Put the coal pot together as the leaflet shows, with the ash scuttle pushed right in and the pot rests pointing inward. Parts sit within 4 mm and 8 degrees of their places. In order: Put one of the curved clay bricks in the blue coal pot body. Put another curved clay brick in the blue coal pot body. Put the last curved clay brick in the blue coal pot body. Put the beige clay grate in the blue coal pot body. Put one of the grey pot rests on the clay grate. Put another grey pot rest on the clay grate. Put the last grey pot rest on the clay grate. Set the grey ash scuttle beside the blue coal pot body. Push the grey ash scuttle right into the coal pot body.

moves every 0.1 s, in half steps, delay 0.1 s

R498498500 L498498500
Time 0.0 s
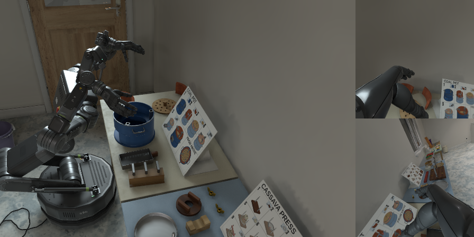C537 R457710553585546526528502404096t515488623i521606624m504606625r487607622l472604602e375733511 L447715683561552440422527444096t515512623i521394624m504394625r487393622l472396602e392746760

R496494500 L496494500
R494488500e496490498 L494486500e500494496
R492478500500500498500e492478496 L492476500500500498500e498486494
R490468498e490464492 L492466498e492478492
R492460498e490450490 L492460498e488472492
R494452500e490438490 L494452500e484464490
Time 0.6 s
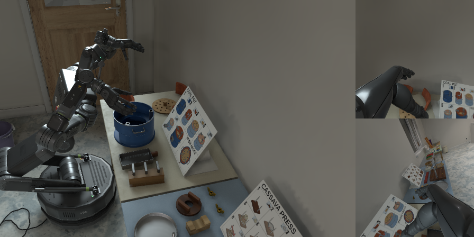C537 R456705552585545526528502404096t515488623i521606624m504606625r487607622l472604602e373727510 L446710683561551440422527444096t515512623i521394624m504394625r487393622l472396602e391742758

R496446500e490432492 L496446500500500498500e484460490
R498440502500500498500e490428494 L498440500e486456488
R498444500e490430492 L498444500e484456488
R498448500e492432492 L498448502e480458490
R498452502e492436492 L498454502e480460492
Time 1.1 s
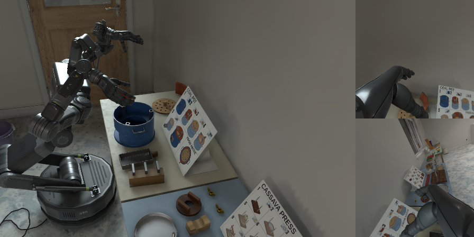C537 R456692552586544526528502404096t515488623i521606624m504606625r487607622l472604602e370710508 L445697682561551439422528444096t515512623i521394624m504394625r487393622l472396602e387732756

R498450502e494436494 L498452502e482458492
R498456502e494440492 L500456502e484462492
R500454502e496440492 L500454502e484460492
R500454502e496440494 L500456502e484462492
R500454502e496442494 L500456502e484462492
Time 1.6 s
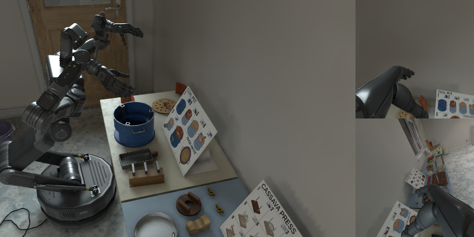C537 R456681552586544526528501404096t515488623i521606624m504606625r487607622l472604602e369695507 L445686682561551440422528444096t515512623i521394624m504394625r487393622l472396602e382722754

R500456502e496444494 L500458502e486462492
R500456502e498444494 L500456502e486462492
R500454502e498442496 L500454502e488460492
R500452502e498442496 L500454502e488460492
R502454502e498442496 L500456504e488460492
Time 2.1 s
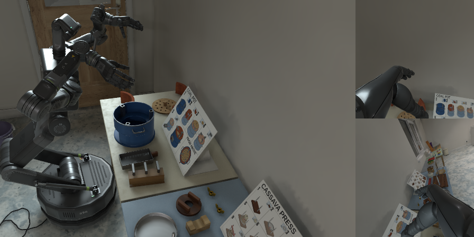C537 R456671552586544526528502404096t515488623i521606624m504606625r487607622l472604602e368681505 L445675682561551440422528444096t515512623i521394624m504394625r487393622l472396602e379713752

R502456504e500444496 L502458504e488462492
R502456504500500502500e500444496 L502458504e490460492
R500458504e500448496 L502460502500500502500e492462492
R502458502e500450496 L502460502e492462492
R502454502e500448496 L502456502e494460492
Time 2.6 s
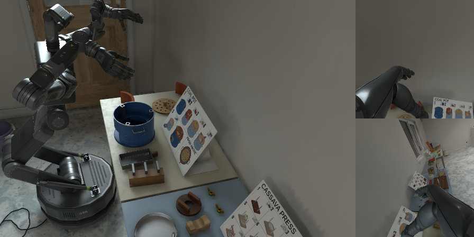C537 R456660552585545526528502404096t515488623i521606624m504606625r487607622l472604602e368668505 L446665683561551440422528444096t515512623i521394624m504394625r487393622l472396602e377704750

R502452502e500446496 L502454504e494460492
R502452502e500446496 L502452504e494460492
R502452504e502446498 L502452504e494458492
R502452504e502448498 L502454502e496458492
R502456504e502452498 L502460502e496462494
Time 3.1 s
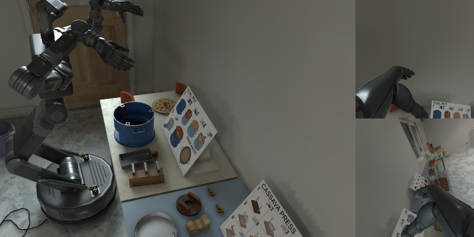C537 R456649552585545526528502404096t515488623i521606624m504606625r487607622l472604602e369655504 L446654683561551440422528444096t515512623i521394624m504394625r487393622l472396602e376694748

R502456502e502454498 L502458504e498464492
R504458504e504454496 L502458504e498464494
R502456504e506452496 L502456504e500462492
R502454504e506452496 L502456504e500460492
R502458502e506456496 L502460504e502464492
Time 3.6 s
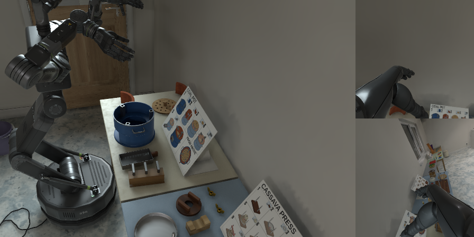C537 R457639552585545526528502404096t515488623i521606624m504606625r487607622l472604602e370643503 L446644683561551440422528444096t515512623i521394624m504394625r487393622l472396602e375685746

R502464502e508460494 L502468502500500502500e500470494
R502472504e508472496 L502474502e502478494
R502482504500500502500e508484496 L502482502e506490492
Re508496498 Le506502494
hold
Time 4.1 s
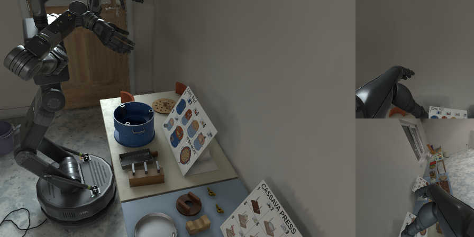C537 R457632552585546526528502404096t515488623i521606624m504606625r487607622l472604602e372638502 L447638683561552440421527444096t515512623i521394624m504394625r487393622l472396602e376681744

hold
hold
hold
Li501500500r500508501l500501501
Li502500500m501500500r500538496l502520507
Lm502500500r502563471l505552498
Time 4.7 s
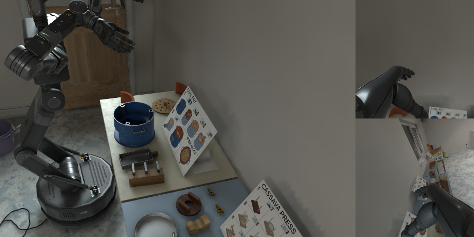C537 R457632552585546526528502404096t515488623i521606624m504606625r487607622l472604602e372638502 L447638683561552440421527444096t515512623i522395624m504394625r487406623l472400605e376681744

Li502500500r502554450l507563471
Lr502528451l505542452
Lr501505472
Ll501500484
Lr500500497l501500498
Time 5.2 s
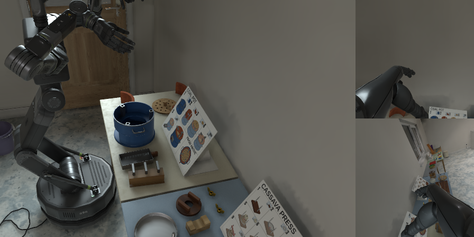C537 R457632552585546526528502404096t515488623i521606624m504606625r487607622l472604602e372638502 L447638683561552440421527444096t515512623i524395624m506394625r490460568l478461562e376681744

Ll500500498 B502497496
Lr500500499l500500498 B508489484
B516477468
Ll500500499 B523465451
B528455438
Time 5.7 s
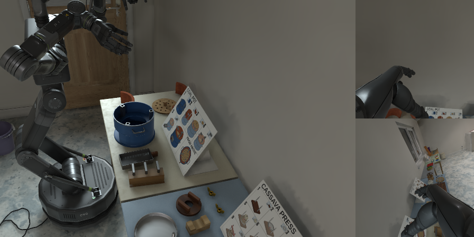C537 R457631540587546518520501402096t515488623i521606624m504606625r487607622l472604602e370637495 L457637671556551435417527451096t515512623i524395624m506394625r490460566l479461561e394681736

B531450431
B533448429
B532450431
B528455437
B522465451
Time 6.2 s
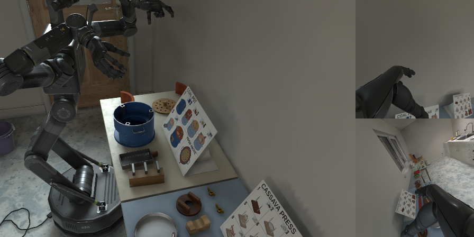C537 R459633494589546497496502400096t515488623i521606624m504606625r487607622l472604602e360638474 L491638620538552423408527473096t515512623i524395624m506394625r490460566l478461560e442681702

L490496512 B516476465
B508488482
hold
hold
hold
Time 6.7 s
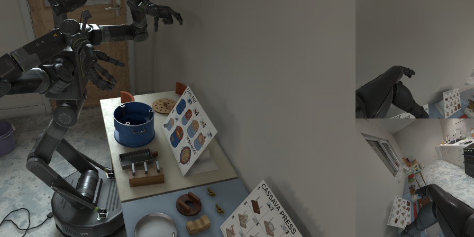C537 R454632484588546491489502401096t515488623i521606624m504606625r487607622l472604602e357637470 L495638609533552421406527478096t515512623i524395624m506394625r490460566l478461560e452681692

R502500496500500500500
L504500488500500500500
hold
hold
hold
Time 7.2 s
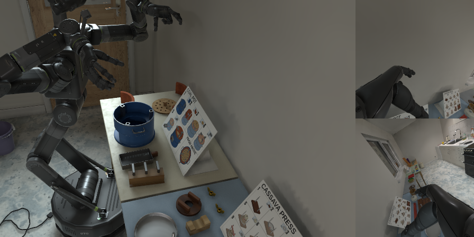C537 R455632483588546492489502401096t515488623i521606624m504606625r487607622l472604602e357638469 L495638607533552421406527478096t515512623i524395624m506394625r490460566l478461560e453681691

hold
L504516518502498500500t500496501i500507501m500504500
L509534528506498502500t500490501i500513501m500510500
L517560546510496504500t500489501i500514501m500512500
L519572560514494504500t500487500i500511500m500512500
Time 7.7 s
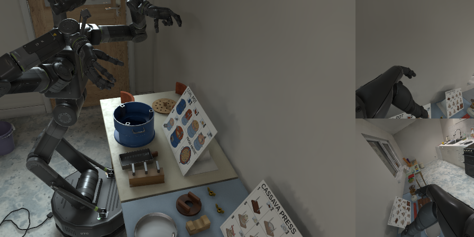C537 R455632483588546491489502401096t515488623i521606624m504606625r487607622l472604602e357638470 L496644612534555423406527478084t515503624i524407626m506403625r490460566l478461560e450685696

L520584570516492504500t500488500i500511500m500512500
L522590575516492504500t500487500i500511500m500512500
L522592575516492504500t500486500i500511500m500512500
L522594575516492504500t500488500i500511500m500512500
L522592573516492504500t500490500i500505500m500511500
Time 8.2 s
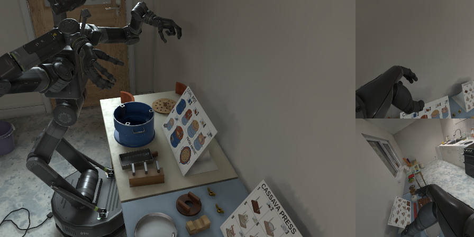C537 R455632484589546492490502401096t515488623i521606624m504606625r487607622l472604602e357638469 L501666630536565433407527475047t515484624i524424626m506421625r490460566l478461560e436695709

L524594573516492504500t500498500i500505500m500505500
L524594573516492504500t500498500m501503500e431514544
L522594573518492504500l501500499
L522594573518492504500t500491499i499505499m500505499r500500498l501499498
L522594573516490504500t500499500i500501500m500501500r500500499l501500500
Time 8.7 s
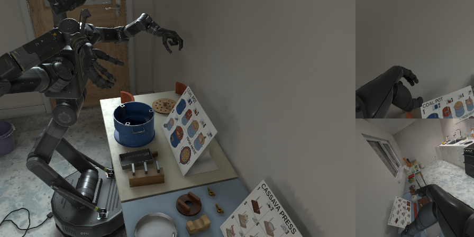C537 R455632484589546491489502401096t515488623i521606624m504606625r487607622l472604602e357637469 L506689648538575446408527473035t515478624i524429625m507428625r490460566l479461559e419699719

L524594571516490504500t500499500i500499500r500500501
L524594573516490502500t500503500r500500501l500500501
L522594571516492502500t500501500
L522596573516492502500
L524596573516490504500
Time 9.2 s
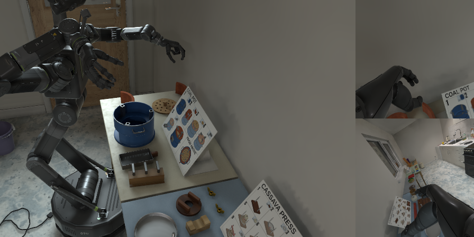C537 R455632484589546491489502401096t515488623i521606624m504606625r487607622l472604602e357637469 L511712665539582458409528470035t515478624i524428626m506429625r490460566l479461560e408701723

L526596573516490502500
L526592571518490502500
L526594573518490502500e490514498
L526592571516490502500
L528594573516490502500
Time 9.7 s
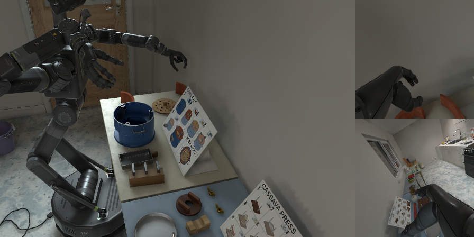C537 R455632484589546491489502401096t515488623i521606624m504606625r487607622l472604602e357638469 L517735684540588473411530467035t515478624i524428626m507429625r490460566l479461560e405704723

L528590571516490500500
L528590573516490500500
L530592575516490500500
L530592573516490500500
L525590561514492500500
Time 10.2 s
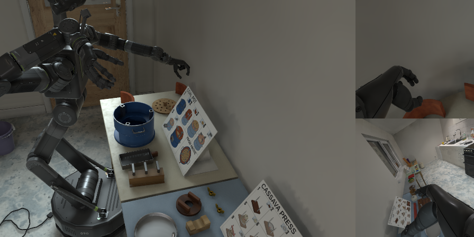C537 R455632484589546491489502401096t515488623i521606624m504606625r487607622l472604602e357637469 L524757702540591488413534464035t515478624i524428626m507429625r490460566l479461560e407713718

L519584546512494500500
L511570528508496500500
L508550512
L504528502
L502510500
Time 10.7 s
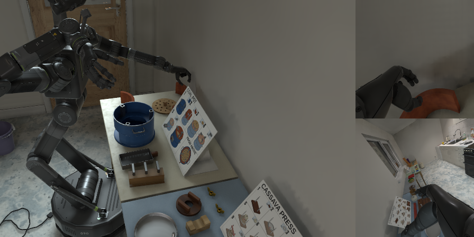C537 R455632484589546491489502401096t515488623i521606624m504606625r487607622l472604602e357637469 L526773709540591494414536464035t515478624i524428626m507429625r490460566l479461560e410719712

L500500500500498500500
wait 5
L502498500
hold
hold
hold
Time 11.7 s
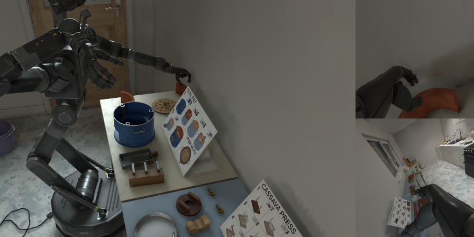C537 R455632484589546491489502401096t515488623i521606624m504606625r487607622l472604602e357637469 L527773709540591494414536463035t515478624i524428626m507429625r490460566l479461560e410720711

L502516496
L504534492502500500500
L504546490
L504540494e508516482
L502526498
hold
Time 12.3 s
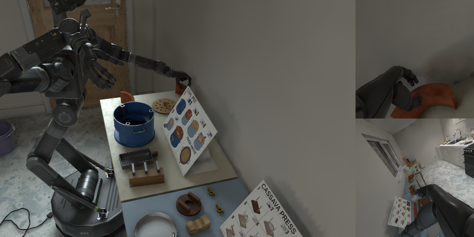C537 R455632484589546491489502401096t515488623i521606624m504606625r487607622l472604602e357638470 L527781708540591495414536463035t515478624i524428626m507429625r490460566l479461560e412724707

L500500500
hold
hold
Lt500496500i500505500m500505500
hold
Lt500496500i500506500m500505500
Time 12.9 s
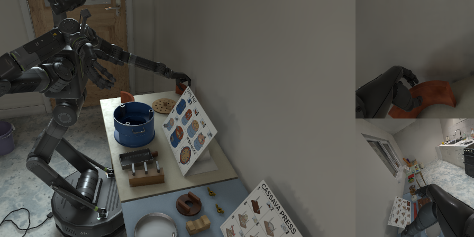C537 R455632484589546491489502401096t515488623i521606624m504606625r487607622l472604602e357638470 L527781708540591495414536463029t515475624i524432626m507432625r490460566l479461560e412724707

Lt500496500i500506500m500505500
Li500506500m500505500
Lt500497500i500506500m500505500
Lt500496500i500506500m500505500
Li500501499m500505500
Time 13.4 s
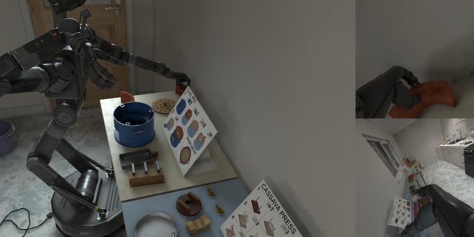C537 R455632484589546491489502401096t515488623i521606624m504606625r487607622l472604602e357638470 L527781708541591495414536463017t515471624i524438626m507439626r490460566l479461560e412724707

Lt500496500m500503500
Lt500496499i499506498m500503498
Lt501487496i498511497m499507496r500500497l500500498
Lt502479492i498515495m499511494l501500497
L500488500t502478491i497515495m499511494r500500497
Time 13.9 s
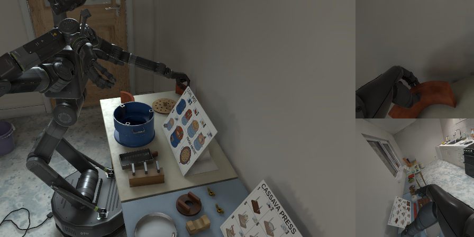C537 R455632484589546491489502401096t515488623i521606624m504606625r487607622l472604602e357638470 L527781708540591495414536463013t515468624i524440625m506441625r490460564l479461558e412724707

L500468498t502478492m499511495r500500497l501499497
L494440492500504500500r500500497
L484416480500510502500t503476491i498511496r500500497l500500498
L469402461498518504500i499509497m500508497r500500497l500500498
L455404445498524506500
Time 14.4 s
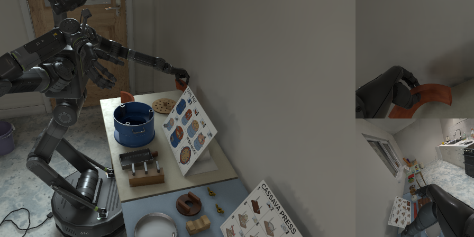C537 R455632484588546491489502401096t515488623i521606624m504606625r487607622l472604602e357638470 L524768704539592493412535468012t514470624i523443625m505443624r490460560l479460555e408716715

L445410433498528508500t504475491r500499497l500499498
L442416425498530510500
L444422417498532512500
L450430411498532512500i498510496r500499499l500499498
L454438401498532510500
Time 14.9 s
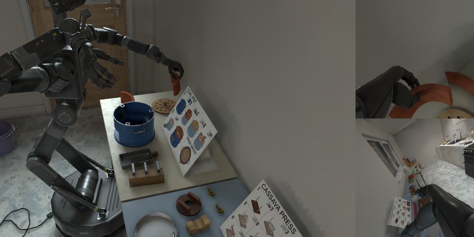C537 R455632484589546491489502401096t515488623i521606624m504606625r487607622l472604602e357637470 L511750685529594483404527490012t514469624i524443625m506442625r490459557l478459552e403702725

L460448393500530510500
L467460385500530510500r499499499e528498493
L473470381500528510500e540510483
L475478381500528510500e547518475
L477480381502526508500e551526467
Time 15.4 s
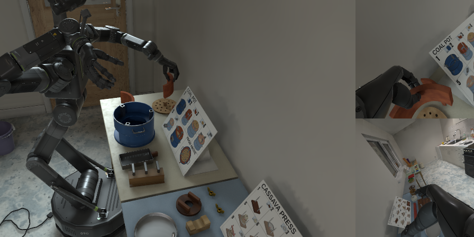C537 R455632484588546491489502401096t515488623i521606624m504606625r487607622l472604602e357638470 L502741658517596478403520513012t514469624i524443625m506442625r490458556l478458551e410702722

L477480379502526508500e557528461
L475482379502526508500e561528455
L473480381502528508500e563524451
L469480383502528510500e563520447
L463478385502528510500t505475491r500499500e563516443
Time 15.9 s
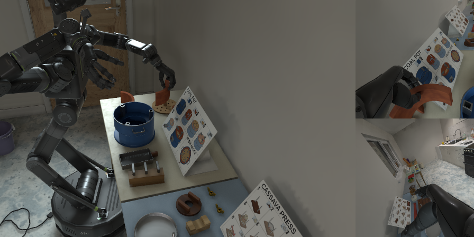C537 R455632484588546491489502401096t515488623i521606624m504606625r487607622l472604602e357638470 L495738629505597477407513535012t514469624i524443625m506442625r490458556l478458551e424708711

L454478391502528510500e559512443
L446478393504528508500e557510441
L438478395504530508500e555508437
L434478399504530508500e553506435
L432478402504530508500e552502431
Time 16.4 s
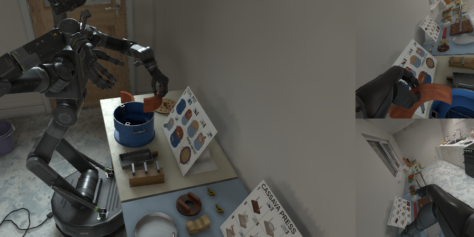C537 R455632483588546491489502401096t515488623i521606624m504606625r487607622l472604602e357637470 L482733603493598481418505556012t515469624i524443625m506442625r490457556l478458551e438711697

L438490415506526508500
L453510433506520508500
L471528457506512508500
L488536480504506506500
L496532494
